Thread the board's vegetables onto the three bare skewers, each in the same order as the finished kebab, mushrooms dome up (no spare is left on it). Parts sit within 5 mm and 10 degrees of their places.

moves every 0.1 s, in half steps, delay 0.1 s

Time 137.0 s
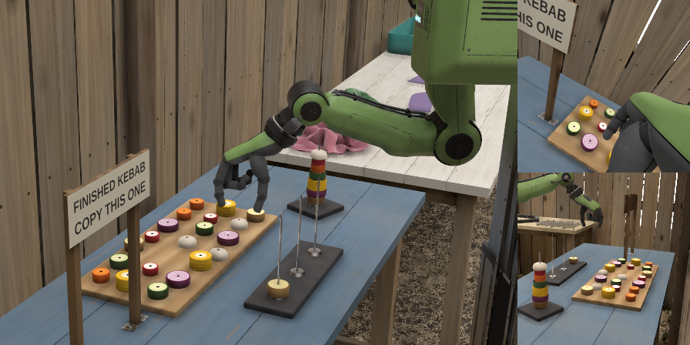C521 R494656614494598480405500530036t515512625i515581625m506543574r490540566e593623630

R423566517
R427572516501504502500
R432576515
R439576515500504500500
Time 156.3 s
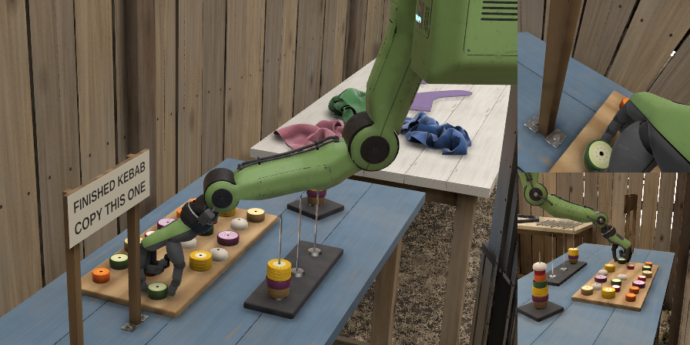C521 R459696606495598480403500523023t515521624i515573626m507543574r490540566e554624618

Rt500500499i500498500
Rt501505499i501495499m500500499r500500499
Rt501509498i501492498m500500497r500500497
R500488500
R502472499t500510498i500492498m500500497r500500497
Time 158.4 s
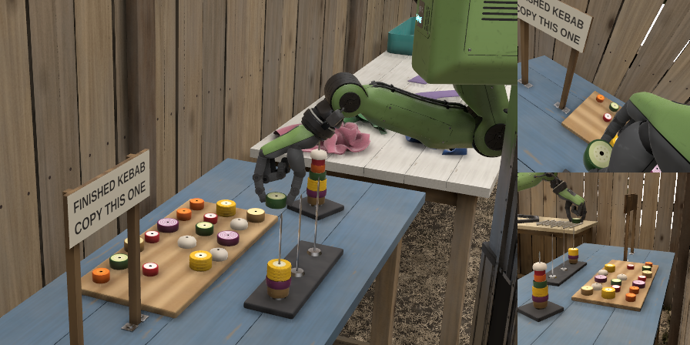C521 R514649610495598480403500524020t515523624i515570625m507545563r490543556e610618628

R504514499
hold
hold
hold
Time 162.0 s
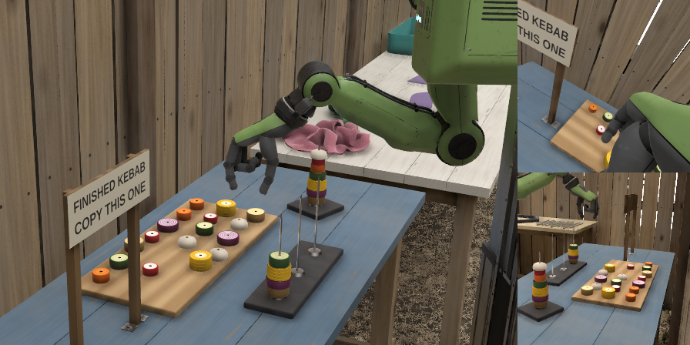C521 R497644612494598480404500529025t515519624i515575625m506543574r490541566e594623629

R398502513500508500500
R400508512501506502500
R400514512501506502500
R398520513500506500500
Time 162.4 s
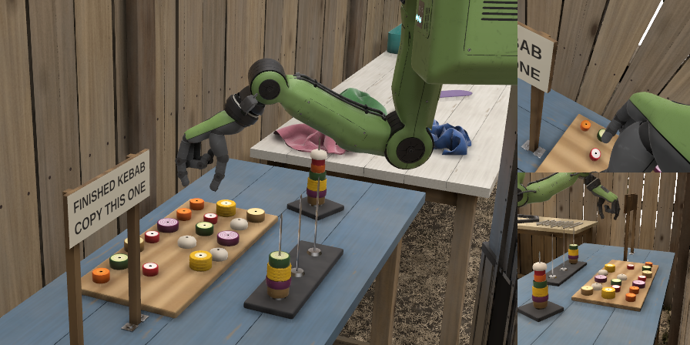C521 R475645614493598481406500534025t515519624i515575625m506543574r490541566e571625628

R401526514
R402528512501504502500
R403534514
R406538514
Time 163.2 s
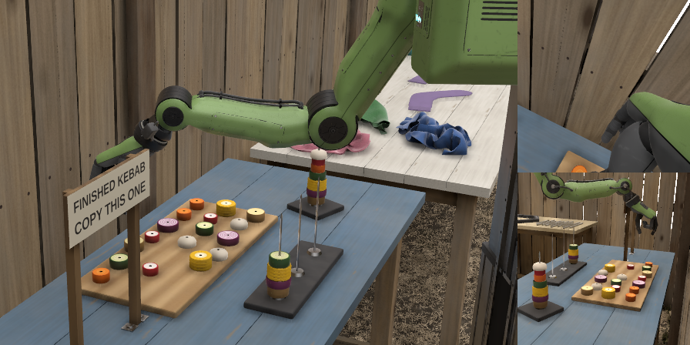C521 R434661619493598481407500538025t515519624i515575625m506543574r490541566e536616625

R481540504
R497526502
R501512502
R500504500500500500500
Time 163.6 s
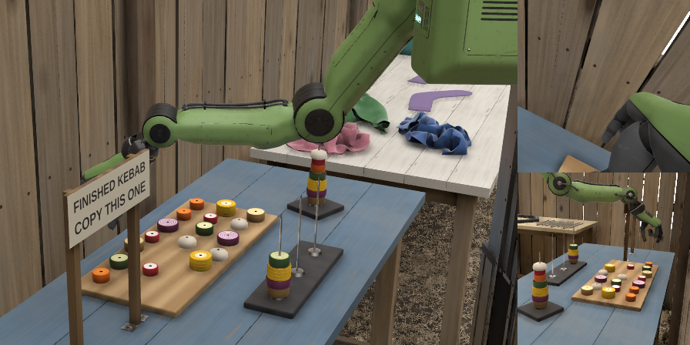C521 R430668620492598481407500538025t515519624i515575625m506543574r490541566e530613624

R500500500
hold
R500502500
R500512500e500514500
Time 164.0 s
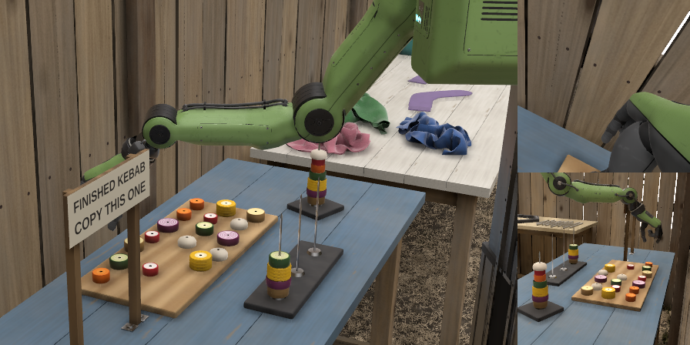C521 R430669620492598481407500538025t515519624i515575625m506543574r490541566e530613624

R500528500e500532500
R502544499e500542500
R500552500e500542500
R500550500e499542498
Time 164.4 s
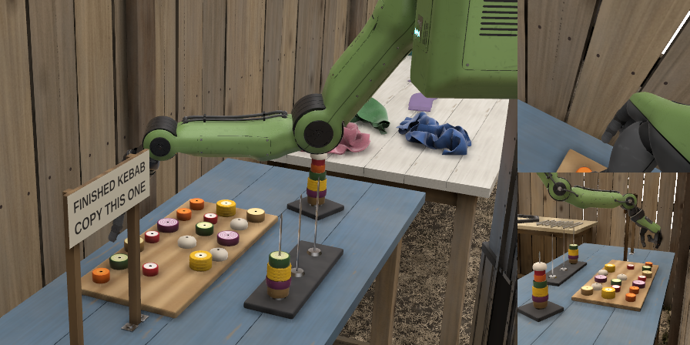C521 R430676620492598481407500538025t515519624i515575625m506543574r490541566e530618624

R500544500e500542500
R500538500e500542500
R502528499e503542500
Re503526500
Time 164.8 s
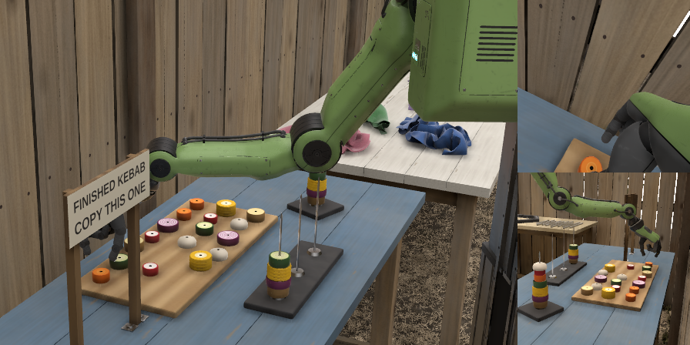C521 R430685620492598481407500538025t515519624i515575625m506543574r490541566e530627624

R500502500
hold
hold
hold
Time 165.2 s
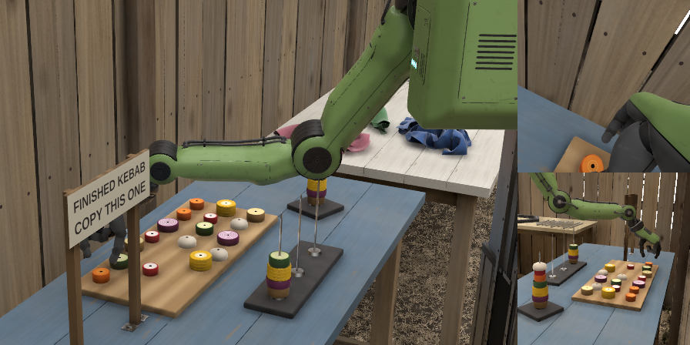C521 R430686620492598481407500538025t515519624i515575625m506543574r490541566e530631624

R500514500500498500500
R499528498
R500538497500498500500
R502538499t500504500i500496500
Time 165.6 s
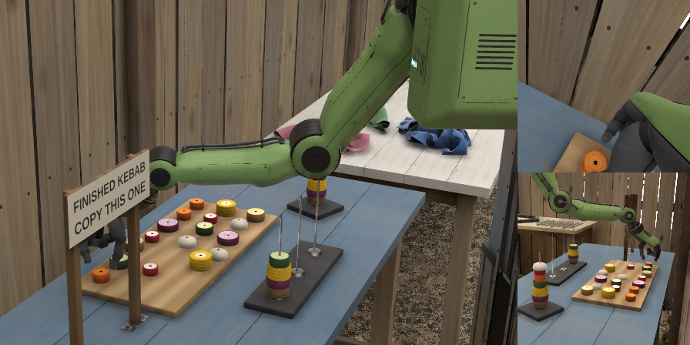C521 R430690620492598481407500537025t515519624i515575625m506543574r490541566e529630623

R500530500500498500500t500505500
R500516500t500505500i500496500
R500506500t500504500i500496500
Rt500504500i500496500
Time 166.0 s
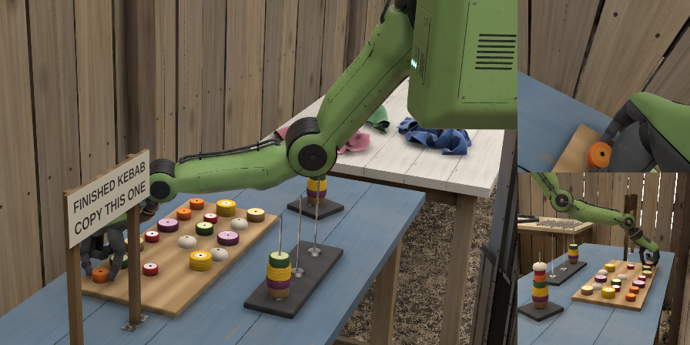C521 R430695619493598481407500536019t515524624i515571625m506543574r490541566e528629623

Rt500504500i500496500
Rt500502499i500497499m500500499r500500499
Rt500506498i501493498m500500497r500500497
R500492500t500508498i501492498e500490500
R500474500m500500497r500500497e500474500
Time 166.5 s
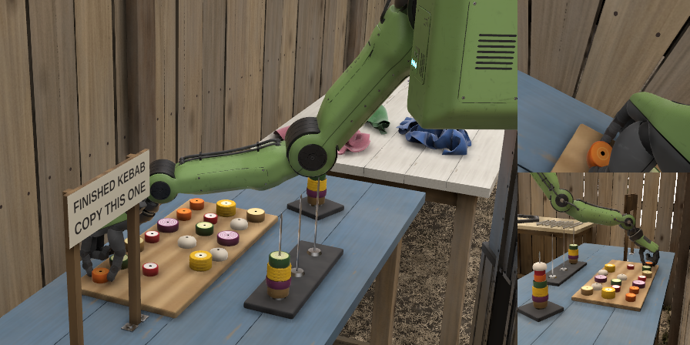C521 R430696619493598481407500536016t515525624i515569625m506543573r490541564e528629623

R500458500m500500497r500500497e500462500
R500450500t501508499m500500497r500500497e503460500
R501450502m500500497r500500497e503462500
R500456500e503460500
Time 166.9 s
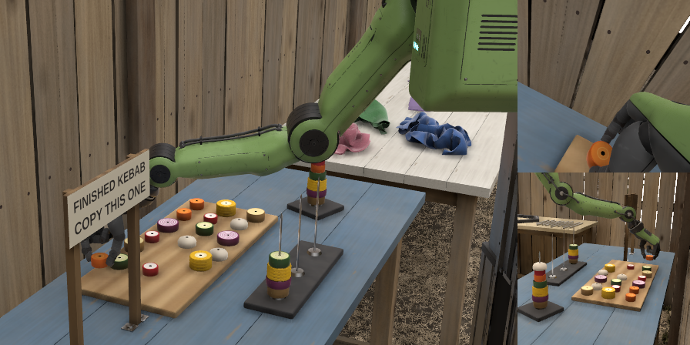C521 R430686619492598481407500536016t515526624i515569625m507544569r490541561e528622623

R500460500m500500497r500501497e500458500
R500468500e496456498
R500484500m500500497r500501498e496468498
hold
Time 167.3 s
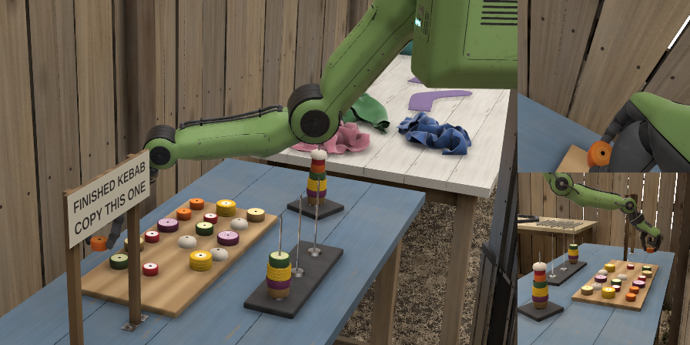C521 R430678620492598481407500536016t515526624i515569625m507544566r490542558e528613623

Rm500501498r500501498
hold
R500498500
hold
R506488498
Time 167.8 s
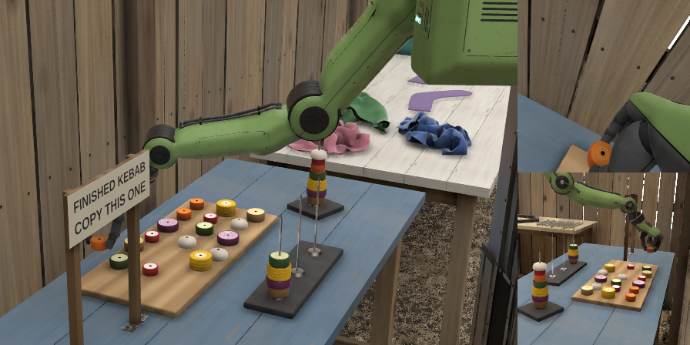C521 R430678620493598481407500536016t515526624i515569625m507545563r490543556e528612623

R515476497500500500500
R539464496
R567454493
R587452490
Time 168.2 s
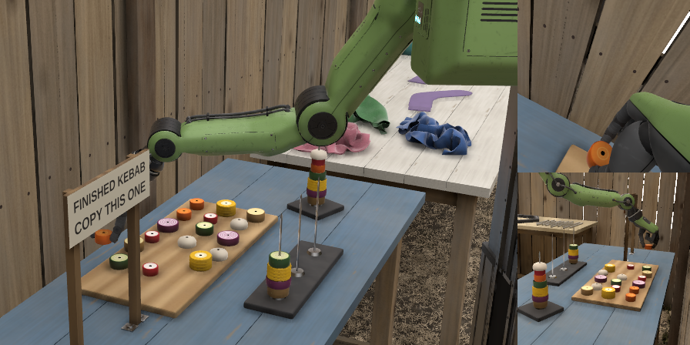C521 R434674619492598481407500536016t515526624i515569625m507545563r490543555e534615624

R596456489500498500500
R599462486
R601466485500496500500
R601468485500496500500
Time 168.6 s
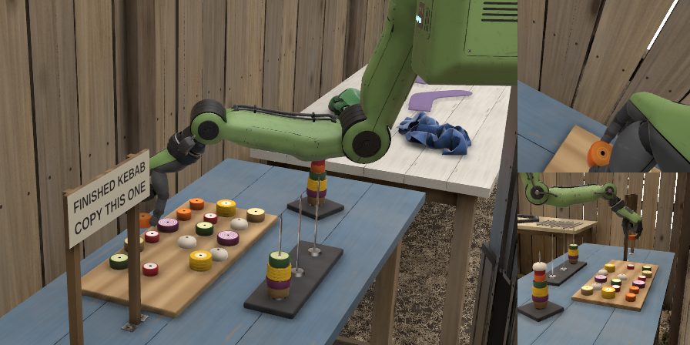C521 R454664617492598481406499535016t515526624i515569625m507545563r490543555e554623626

R601470485500496497500
R601472485500494497500
R603474484500494500500
R604476486500494500500
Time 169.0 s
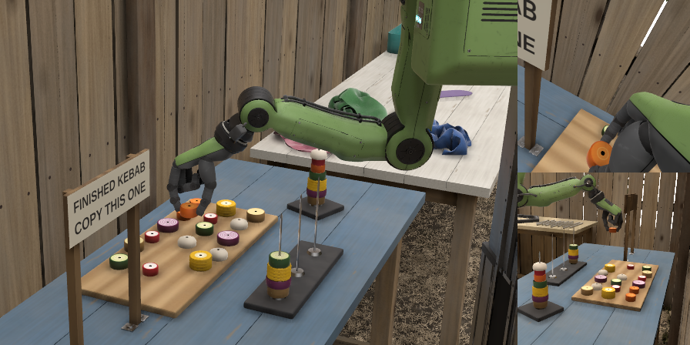C521 R476657615493598481405500532016t515526624i515569625m507545563r490543555e574626628

R604478486499494498500
R601480485499492498500
R601480485499492498500
R590486488499494498500
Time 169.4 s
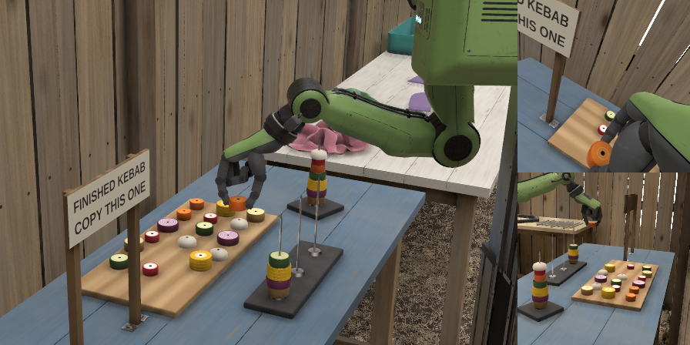C521 R498652612494598480404499527016t515526624i515569625m507545563r490543555e595623629

R574494490500494500500
R548502492
R525508494500498500500
R509510496
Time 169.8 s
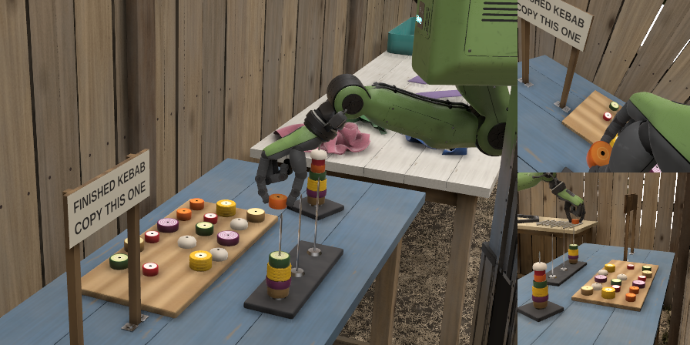C521 R515650610495598480403500523016t515526624i515569625m507545563r490543555e612617629

hold
hold
R499500498500500500500
hold
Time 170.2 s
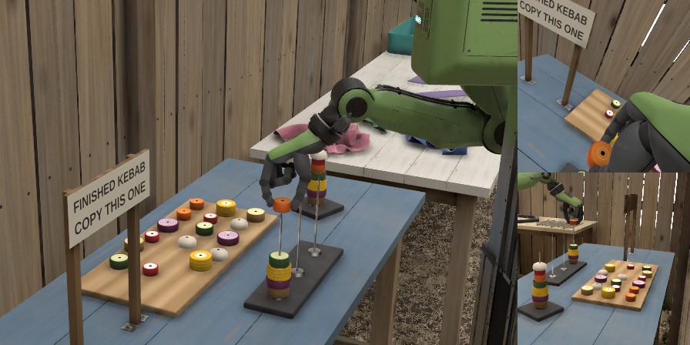C521 R516651610495598480403500523016t515526624i515569625m507545563r490543555e614617628

R500502500
R500506500
R500510500
R500512500
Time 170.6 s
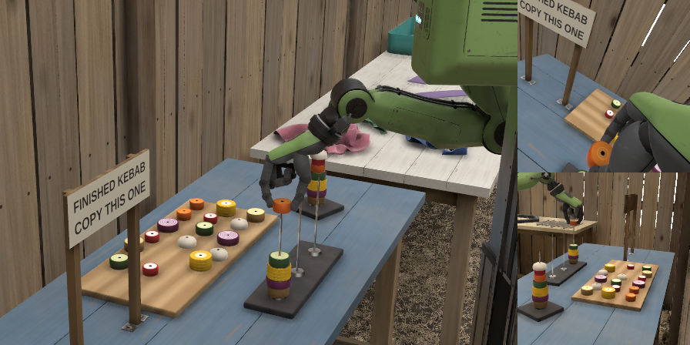C521 R516652610495598480403500523016t515526624i515569625m507545563r490543555e614617628

R500518500
R500526500
R500546500496506501500
R501564502488514504500
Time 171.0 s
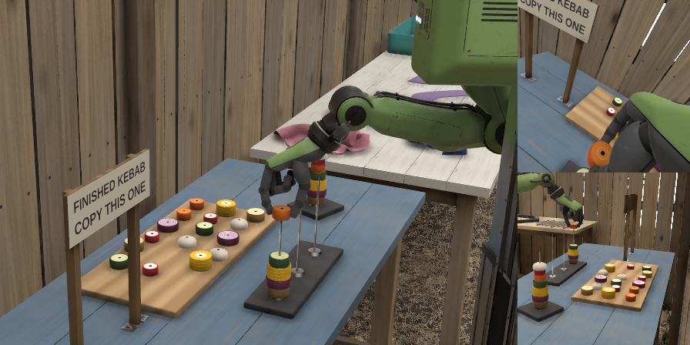C521 R516656610495598479403500523016t515526624i515569625m507545563r490543555e614616628

R502570503484518505500
R502564503484516505500t502507498i501494499
R501546502490512503500t501503500i500498500
R500528503494506502500t500499500i500501500
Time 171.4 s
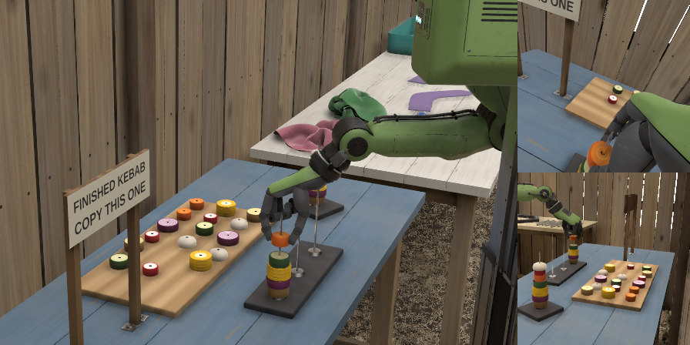C521 R516670610490595470406500534016t515526624i515569625m507545563r490543555e617615628

R498514501t499498500i500501500
Rt500497500i500503500
Rt500496500i500504500
Rt500495500i500503500m500500502r500499502
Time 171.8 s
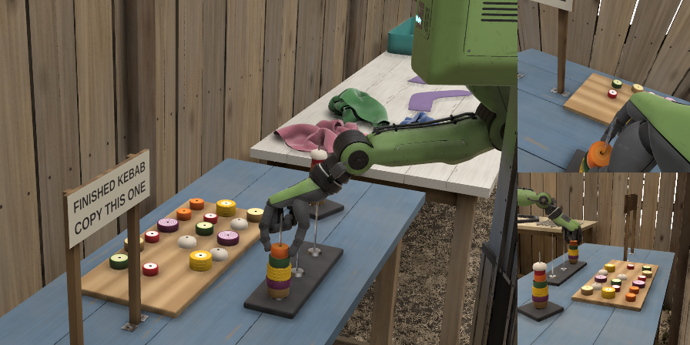C521 R516674610488594468407500536019t515524624i515571625m507545563r490543555e616615628

Ri500501500m500499506r500499505
R500498500m500499507r500499505
R500486500502498499500m500499507r500499506
R499472498504494499500m500500505r500499505
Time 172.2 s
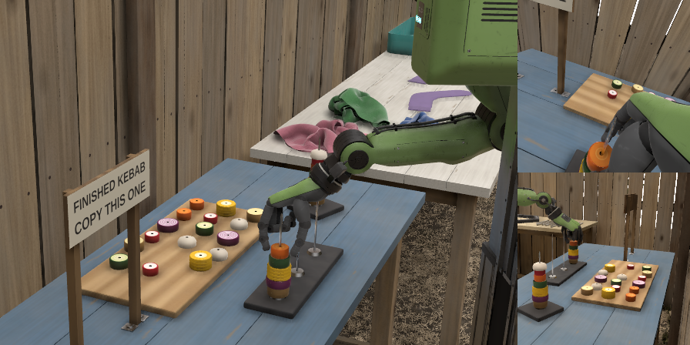C521 R516674610488594468407500536025t515519624i515574625m507543569r490541560e616615628

R499452498512488496500r500499504
R498434497518482494500t500501500m500500502r500500503
R493416498516484495500
R487406500r500500501
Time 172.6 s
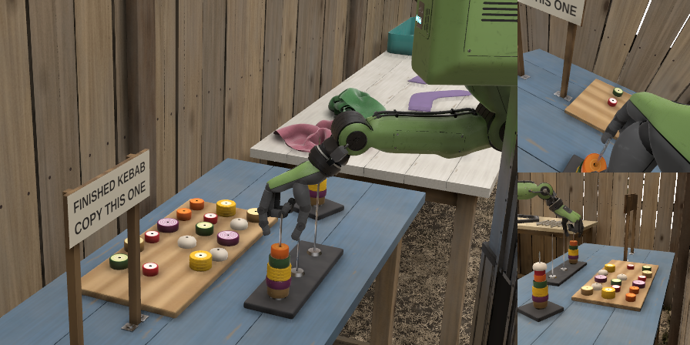C521 R515664610492597475404500528025t515519624i515574625m507543574r490540565e616616628

R464408509504504499500
R441422518500512500500
R419446525498518501500
R404470528497522500500
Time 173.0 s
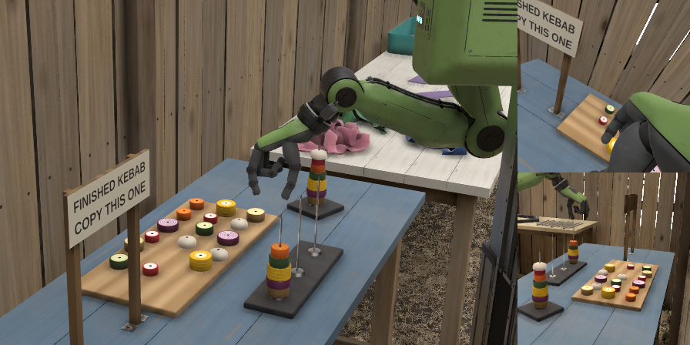C521 R508645612493597479404499529024t515520624i515574625m507543574r490540566e604620631

R399492532496522501500
R399508532497520502500
R403524534495518504500
R406536534495518504500
